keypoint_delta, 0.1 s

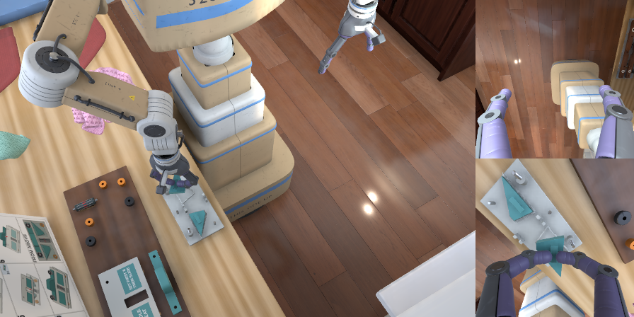R -168 989 499, 0 100 1, -98 0 19, 5, tips 0 -12 129, 0 9 130. L 264 807 760, 0 100 0, -87 0 -50, 126, tips 0 75 146, 0 -74 147. Base. Camera 1778, -1 86 50, 100 1 0

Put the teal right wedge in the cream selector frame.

R506514504497501507506501492t500504498i500495497 L500500500500500500500500500 B500500500
